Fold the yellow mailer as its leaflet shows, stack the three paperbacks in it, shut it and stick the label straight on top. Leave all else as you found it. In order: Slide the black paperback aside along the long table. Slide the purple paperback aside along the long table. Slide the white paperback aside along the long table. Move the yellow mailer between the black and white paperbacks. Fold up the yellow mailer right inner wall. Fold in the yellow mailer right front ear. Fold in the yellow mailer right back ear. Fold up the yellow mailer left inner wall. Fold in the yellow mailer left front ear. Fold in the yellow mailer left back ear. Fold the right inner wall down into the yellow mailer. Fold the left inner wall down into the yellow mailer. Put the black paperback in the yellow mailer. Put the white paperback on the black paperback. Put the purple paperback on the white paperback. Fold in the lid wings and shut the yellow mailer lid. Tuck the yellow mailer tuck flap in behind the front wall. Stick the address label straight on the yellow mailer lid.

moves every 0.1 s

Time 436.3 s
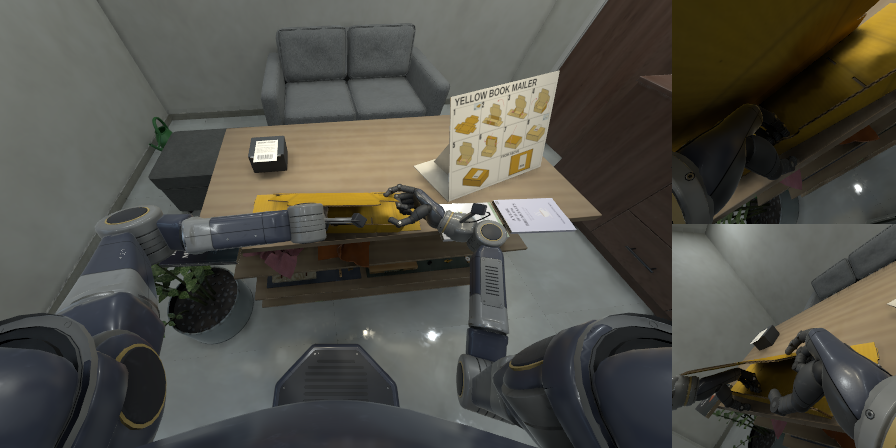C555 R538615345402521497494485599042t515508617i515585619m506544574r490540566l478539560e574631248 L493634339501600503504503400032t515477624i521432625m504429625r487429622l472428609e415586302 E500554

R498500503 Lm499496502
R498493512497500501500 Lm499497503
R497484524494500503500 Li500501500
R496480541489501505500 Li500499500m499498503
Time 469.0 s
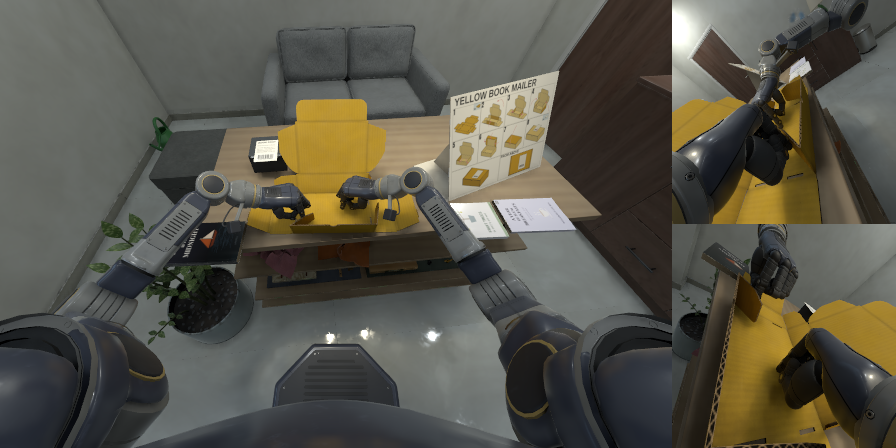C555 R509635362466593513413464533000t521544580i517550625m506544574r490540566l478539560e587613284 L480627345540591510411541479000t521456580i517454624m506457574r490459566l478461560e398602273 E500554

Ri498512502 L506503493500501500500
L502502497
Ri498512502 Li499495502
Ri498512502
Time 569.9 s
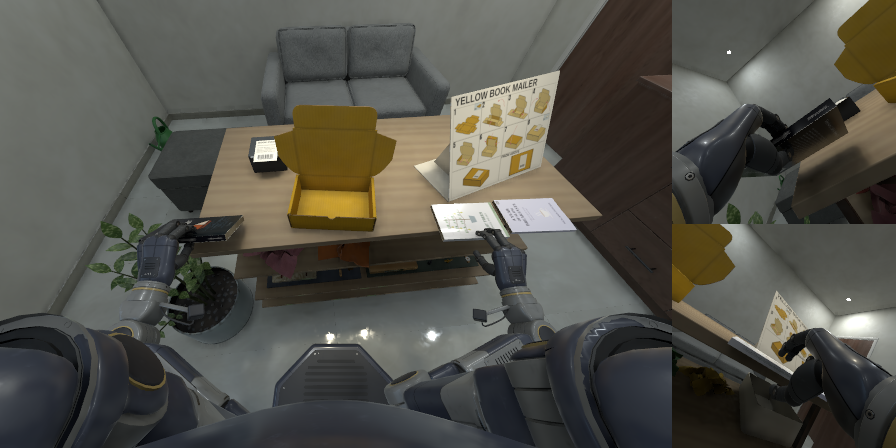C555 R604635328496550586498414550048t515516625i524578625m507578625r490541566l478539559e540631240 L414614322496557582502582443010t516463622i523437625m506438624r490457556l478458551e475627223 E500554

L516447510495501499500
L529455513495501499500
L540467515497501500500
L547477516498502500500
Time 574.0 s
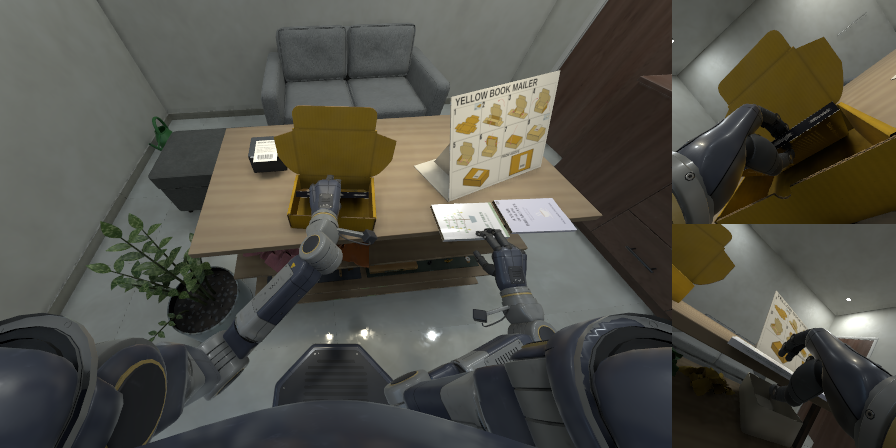C555 R604636328496550586498414550048t515516625i524578625m507578625r490541566l478539559e540631240 L501618358502572569498569428015t516466623i525436625m507436624r490457556l478458551e445632255 E500554

L500502497498500500500t500501500i500498500m500498500
L500502499494500500500t500509501i500493501m500494501r500501502l500501502e497498511
L499502499493500500500t499511501i500494501r500503504l500501503
L499502499493500500500t499513501i500493501m500493501r500502506l501503504
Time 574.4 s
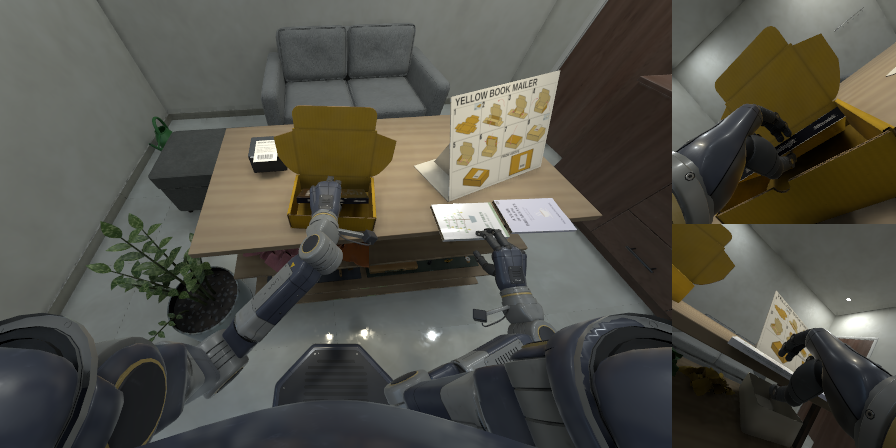C555 R604636328496550586498414550048t515516625i524578625m507578625r490541566l478539559e540631240 L501620357502576565498566424030t516475624i524431625m507431625r490459558l478459552e444631257 E500554

L499502499492500501500t499510500i499496500r500500504l501501505
L499502499491500501500t500510500i499494500m500494500r500500503
L500503499491500500500t500507500r500500502l500500503
L500503500491500500500t500506500i500495500m500494500r500500502
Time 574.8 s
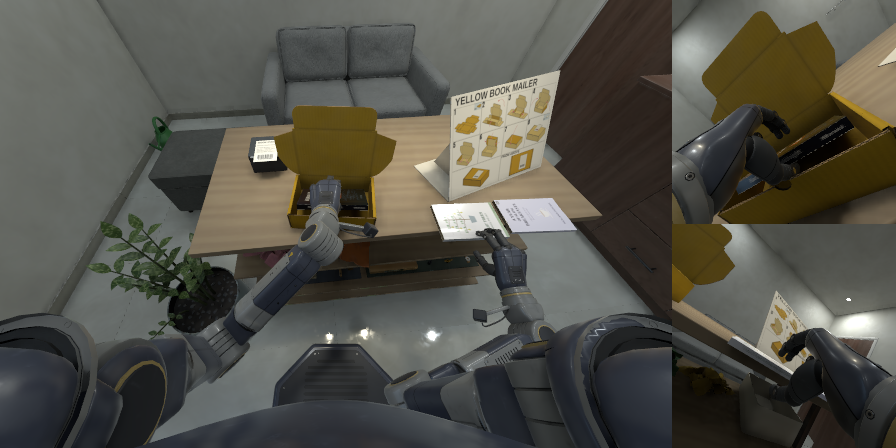C555 R604636328496550586498414550048t515516625i524578625m507578625r490541566l478539559e540631240 L501621356502583555498555417050t515489624i524424626m507424625r490460563l478461558e444630263 E500554

L500503500491500500500r500500502l500500502
L500503499492500500500t500503500i500495500m500495500r500500502
L499503499492500501500
L499504499492500501500t500502500i500496500m500496500
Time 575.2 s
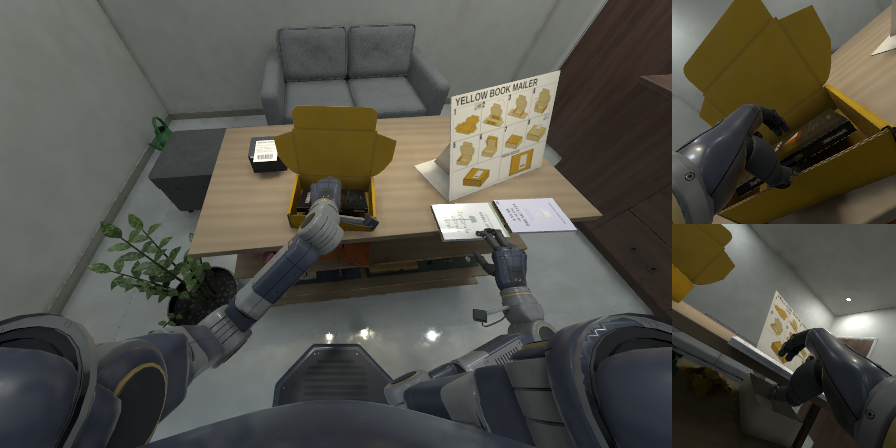C555 R604636328496550586498414550048t515516625i524578625m507578625r490541566l478539559e540631240 L501623356501590544497544410060t515494624i524419626m507418625r490459566l478461559e444628269 E500554

L500506500492500500500t500501500l501500500
L500507500492500500500t500502500i500496500m500497500
L500508499492500500500
L500500497495500500500
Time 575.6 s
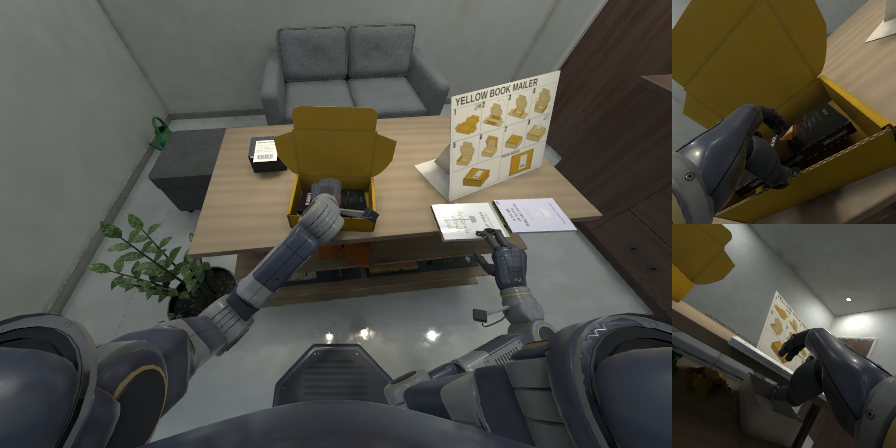C555 R604636328496550586498414550048t515516625i524578625m507578625r490541566l478539559e540631240 L501627356501595532497532405065t515494624i524414626m507415625r490459566l479461559e445626273 E500554

L499487495498500500500t501500500
L498472493502500500500t500496500i500501500m500502500e499493513
L498460492506501500500t501483500i500507500m499508499r500500498l500500499e498492515
L487458492507504499500t501473497i499512499m499512498r500500497l500500497
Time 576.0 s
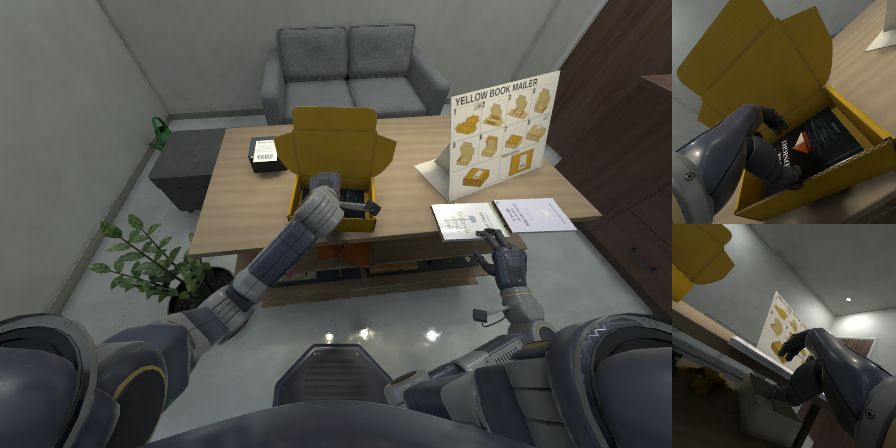C555 R604636328496550586498414550048t515516625i524578625m507578625r490541566l478539559e540631240 L501616354501594534497535406057t515489624i524416626m506418625r490459565l479461559e445623278 E500554

L469463491506509499500t503463491i499519497m499518495r500500497
L453473492504513500500t499508500i500499500m500497501r500500502l500500501
L444483493502515500500r500500502
L441489494500516499500r500500502
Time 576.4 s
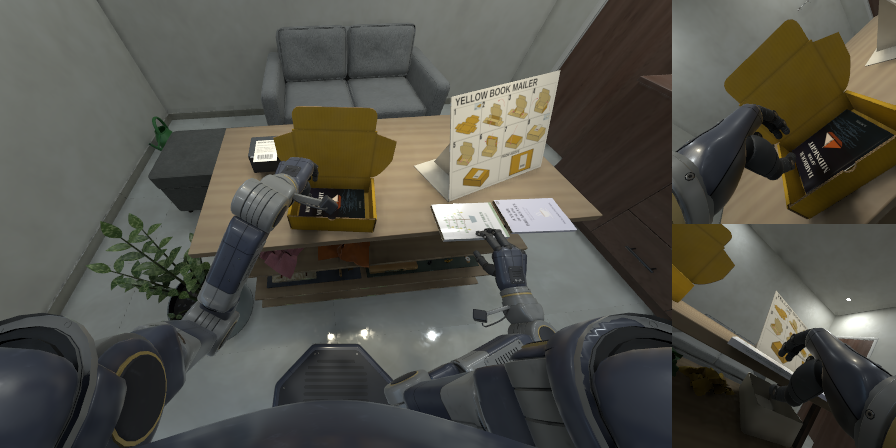C555 R604635328496550586498414550048t515516625i524578625m507578625r490541566l478539559e540631240 L483603351509592539480540411042t515479623i523423625m506422625r490460565l479461559e437626271 E500554

L442490494500517499500r500500501l500500501
L443491494501518500500
L443491494500517500500e472493495
L444491494500517500500
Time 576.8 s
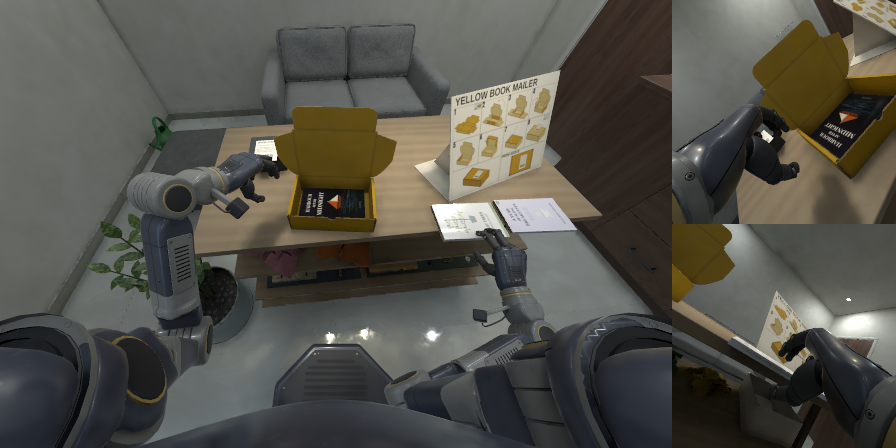C555 R604635328496550586498414550048t515516625i524578625m507578625r490541566l478539559e540631240 L457599348519591536458541419052t515487624i523420625m506420625r490460566l478461560e426625265 E500554

L446491494500517500500
L452491495500515500500
L460492496500512499500
L474495496500508499500
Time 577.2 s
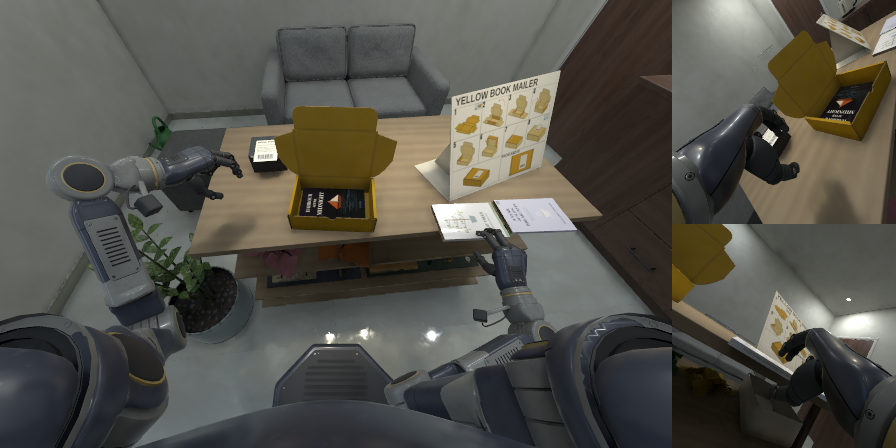C555 R604635328496550586498414550048t515516625i524578625m507578625r490541566l478539559e541631240 L436596346528591532442542431052t515487624i523420625m506420625r490460566l478461560e415619266 E500554

L490497498
L499499499
L501500499500500501500
hold
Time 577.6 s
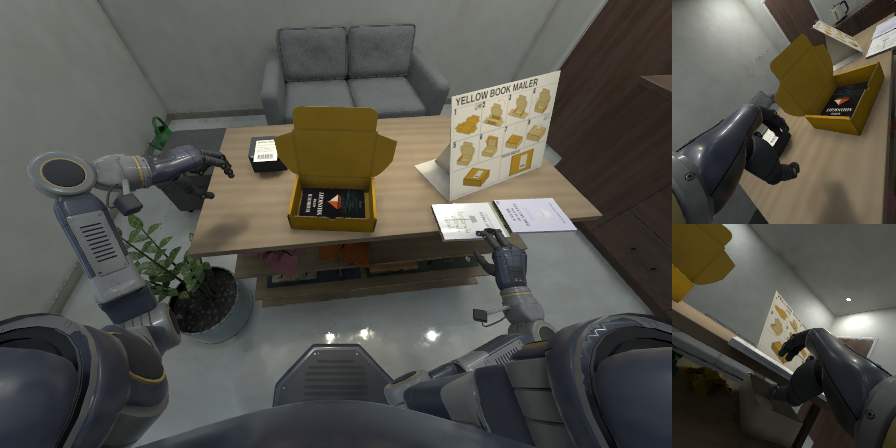C555 R604635328496550586498414550048t515516625i524578625m507578625r490541566l478539559e540631240 L433595345529591531439542432052t515487624i523420625m506420625r490460566l478461560e414618267 E500554

hold
hold
hold
L502499499
hold
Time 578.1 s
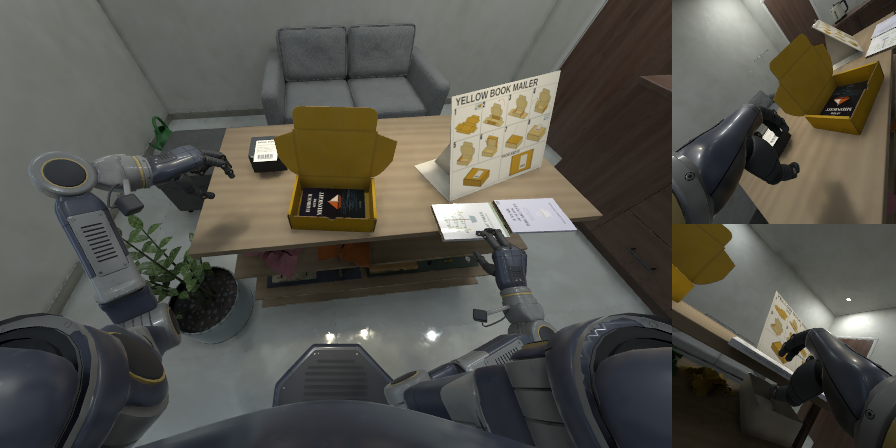C555 R604635328496550586498414550048t515516625i524578625m507578625r490541566l478539559e540631240 L434595345528591531439542432052t515487624i523420625m506420625r490460566l478461560e414618267 E500554

hold
hold
R499502507500499500500t501505500i500498500m500498500l501500500
R498504515t501511499i499495500m500495499r500500499l501500499
R499503517t500504500i500495500m500495500r499500500l501500500
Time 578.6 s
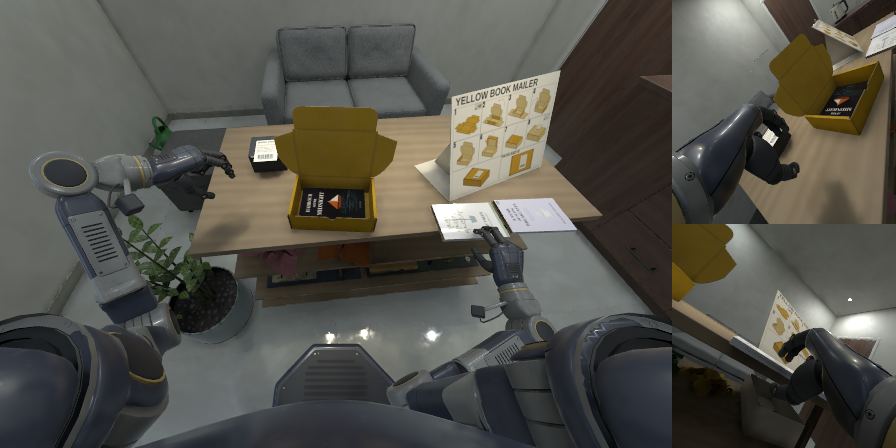C555 R603636331495551586498414551040t515521624i524576626m507576625r490541565l479539559e542632240 L434595345528591531439542432052t515487624i523420625m506420625r490460566l478461560e414618267 E500554

R499501516501500500500t500510498i500495499m500495499r500500499l500500499
R499499512t499500500i500497500m500498500r500500501l500500501
R500499506t500504499i500497499m500498499r500499500l500500501
R500499504t501514496i499492498m499492498r500500498l500500498
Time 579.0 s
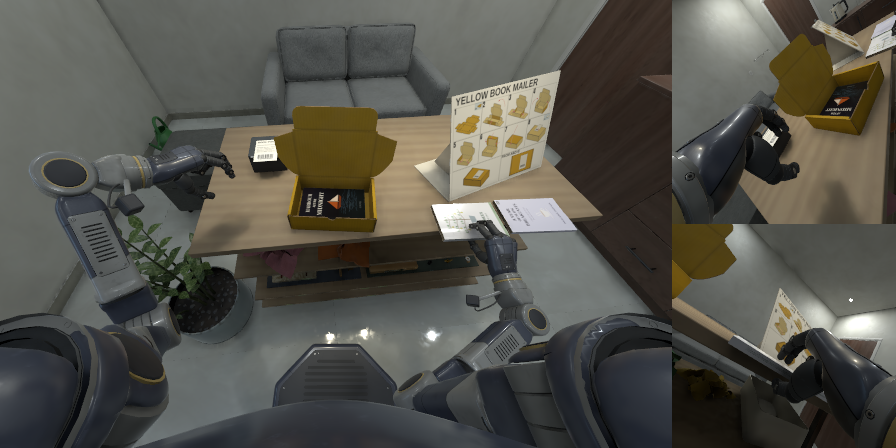C555 R603637337495550586498413550031t515526624i524571625m507572625r490540566l479539559e545632239 L434595345528591531439542432052t515487624i523420625m506420625r490460566l478461560e414618267 E500554

R500500504t500502501i500496501m500496501r500500501l500499500
R500500503m500498502r500500501l500500501
Rt500495502i500503501m500502501
Rt500498501i500499500m500499500
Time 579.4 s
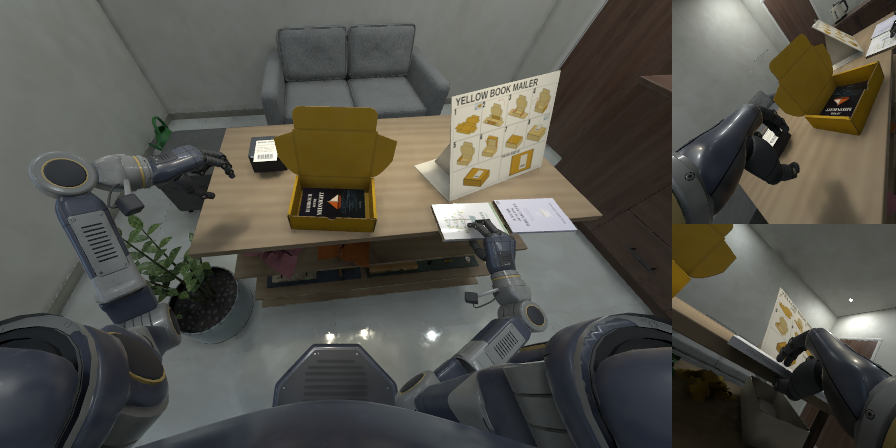C555 R603637338495550587498413550024t515529624i523567626m506568625r490540566l479539560e546632239 L434595345528591531439542432052t515487624i523420625m506420625r490460566l478461560e414618267 E500554

Rt500501500i500496500m500496500
Rt500506498i500495499m500497499l500500499
Rt500504500i500496500m500497500l501500500
Rt500504499i500496499m500497499
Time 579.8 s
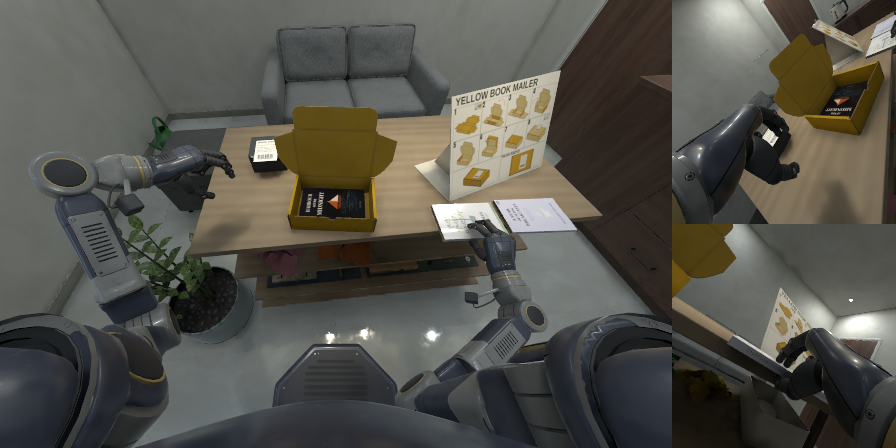C555 R603636338495550587498413550018t515532624i524564626m506565625r490540566l479539559e546632239 L434595345528591531439542432052t515487624i523420625m506420625r490460566l478461560e414618267 E500554

R500500500t500505499i500495499m500497499r500500499l500500499
Rt501507498i499494499m500496499r500500498l500500498
Rt501508498i499494499m500495499r500500497l500500497
R500498500t501508498i499494498
R500497500t501509498i499493498m500494498r500501498l500501498
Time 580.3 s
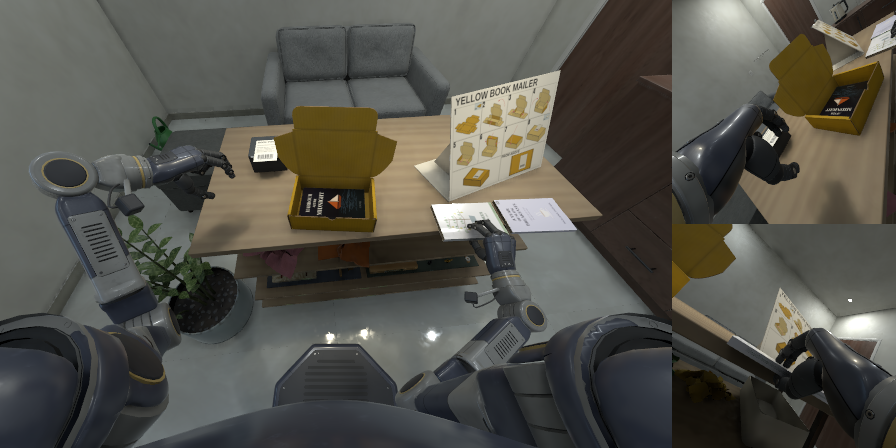C555 R603636339495549587498413549015t515533623i524563626m506564625r490540563l479539557e546632239 L434595345528591531439542432052t515487624i523420625m506420625r490460566l478461560e414618267 E500554

R500496500t501510497
R501496500t501511497i499492498m499493498r500501498
Rt501512496m499493497
Rt501513496i499491497m499492497l500500499
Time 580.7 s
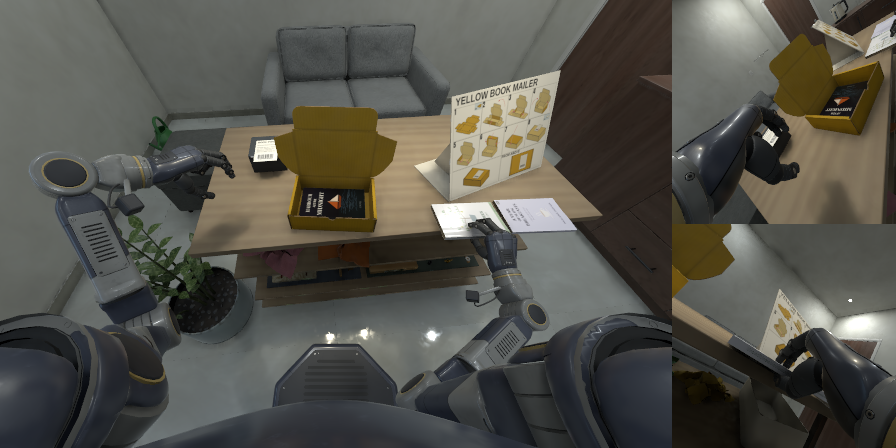C555 R603635339495550587498413549012t515535623i524562626m506563625r490541561l479540556e547632239 L434595345528591531439542432052t515487624i523420625m506420625r490460566l478461560e414618267 E500554

Re503500496
Rt502515495i499490496m500491496
hold
R500500499t502517494i498489496m500490495r499500499l501500499e503500496
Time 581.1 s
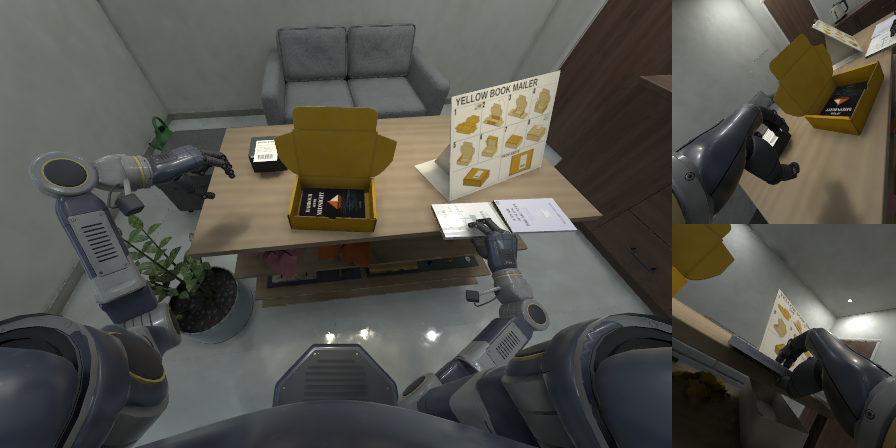C555 R603635339495549587498413549012t516535623i524561625m506562625r490541561l478540555e547632238 L434595345528591531439542432052t515487624i523420625m506420625r490460566l478461560e414618267 E500554

Re503500495
Rt502519493m499489495r500501499
hold
Rt502520492i498487496m499488495r500501499l500501499e503500497
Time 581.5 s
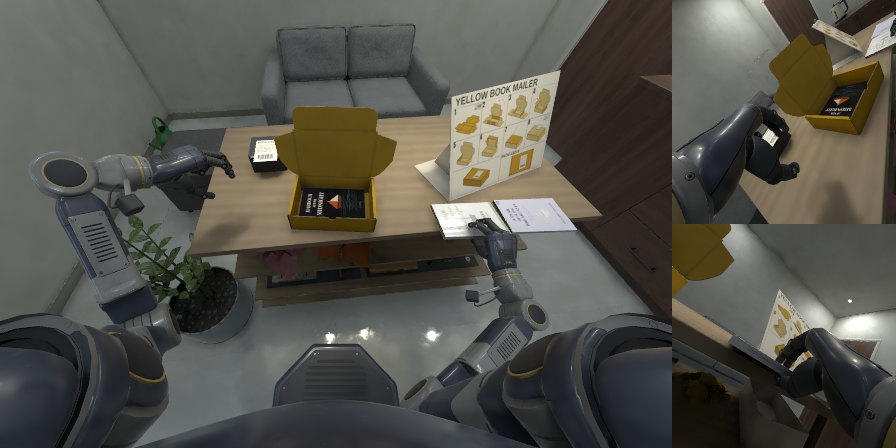C555 R603635339495549587498413549011t515536623i524562625m506562625r490542560l479540554e548632237 L434595345528591531439542432052t515487624i523420625m506420625r490460566l478461560e414618267 E500554

hold
R500498500t503522491i498486495m500487494r500500499
R501491500
R500482501t503523490i497485494m499486493r500500499l500500499
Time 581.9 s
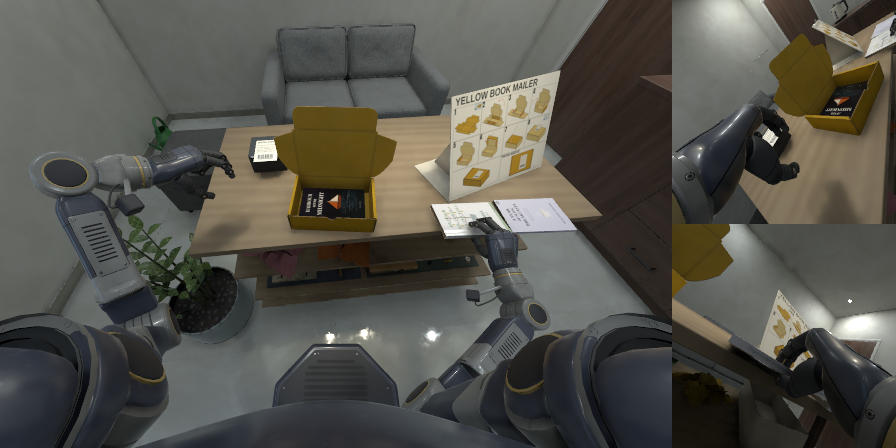C555 R603634339495549587498413549010t516537623i524561625m507562625r490542559l478541553e549632236 L434595345528591531439542432052t515487624i523420625m506420625r490460566l478461560e414618267 E500554

R500471503497500499500t503525489i497484494m498486493
R499461504495500499500 L500499499
R498451504494500500500t503526488i498485494m500487494r500501499
R494445504493500500500t503526488i498483493m500486494
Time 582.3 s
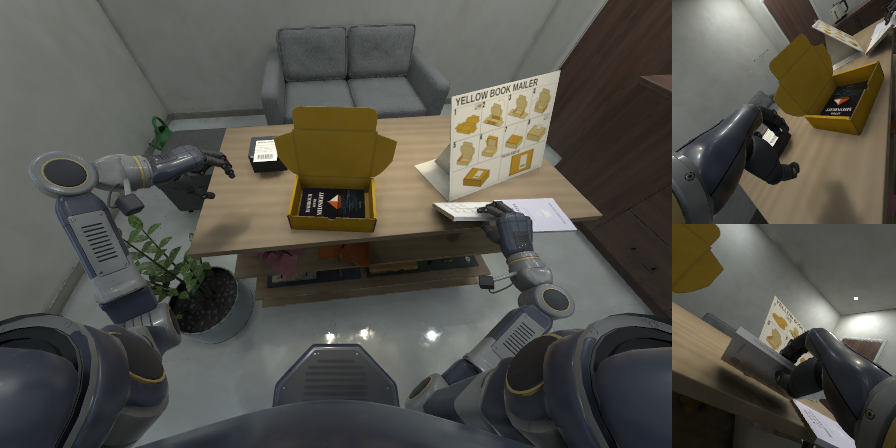C555 R602617341496555583497417555006t515539622i523560625m506560624r490542558l478541552e551633239 L434595345528591531439542432052t515487624i523420625m506420625r490460566l478461560e414618267 E500554

R482449502494501500500
R468457500495501500500t503527487i497482493m499484492r499500499l500500499
R456469497497501500500t504528486i496482492
R449480495498502500500
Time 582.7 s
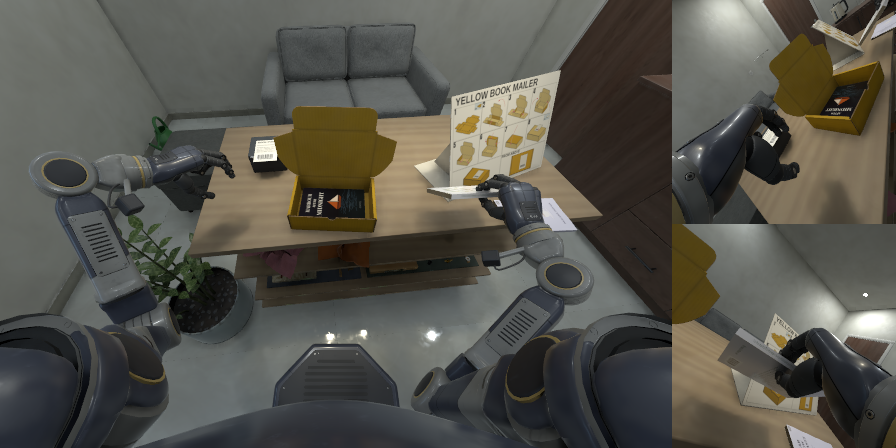C555 R589599341497562578497422562006t515539622i524560625m506560625r490543557l478541552e553633239 L434595345528591531439542432052t515487624i523420625m506420625r490460566l478461560e414618267 E500554

R446488494499502501500
R446491493500502501500e493495467
R448493494499502500500e499494470
R451494494499502500500e502495479
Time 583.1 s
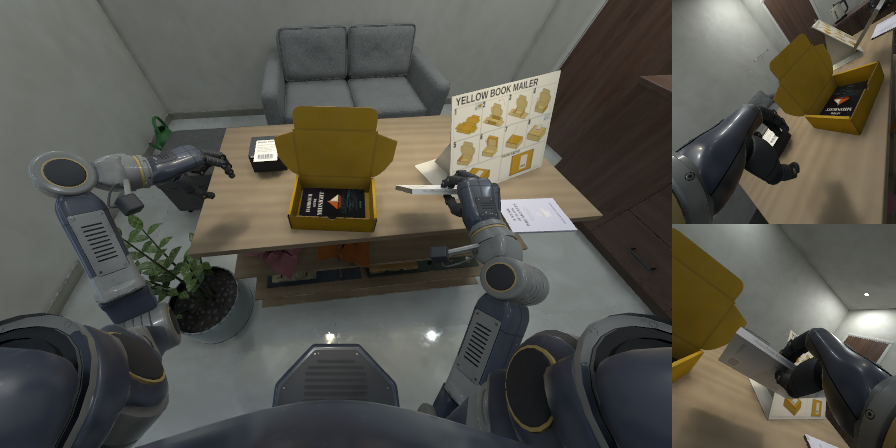C555 R565595339500564577500423564006t515539622i523560625m506560625r489542556l478541551e550631226 L434595345528591531439542432052t515487624i523420625m506420625r490460566l478461560e414618267 E500554

R454494495e504497487
R454495497500501500500
R453496499499501500500
R451497501499501500500
